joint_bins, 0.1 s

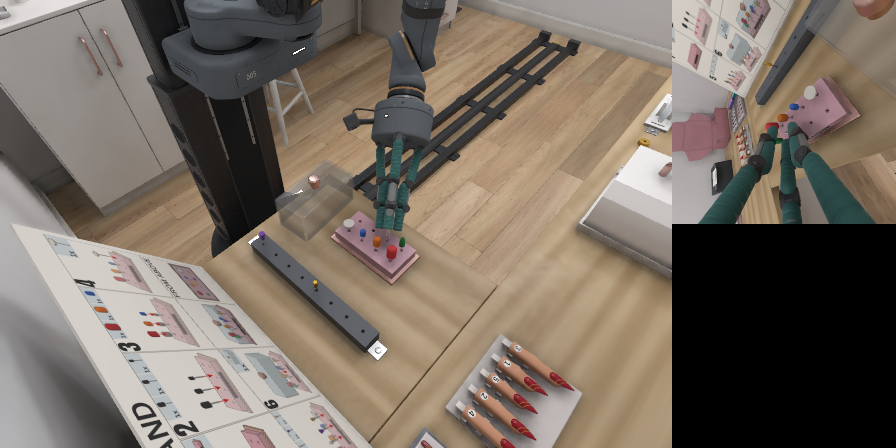R joints -27 11 48 140 -130 65 22, 561 -65 64, 43 -67 -60, -89 -20 -42, 20. Torso joints 713. Base. Camera 805 -410 577, -46 42 -78, 71 70 -4

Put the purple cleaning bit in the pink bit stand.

129 130 116 134 136 123 122 39 128 128 128 128
